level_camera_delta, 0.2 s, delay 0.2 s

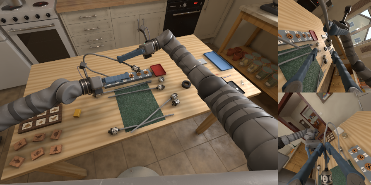R -91 385 502, -91 17 -38, -24 52 82, 6. L -80 439 429, 79 27 55, 53 -74 -42, 54. Camera 619, 0 79 61, 100 0 0

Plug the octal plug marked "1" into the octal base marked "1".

R500500500500500500494 L536488526475487487495
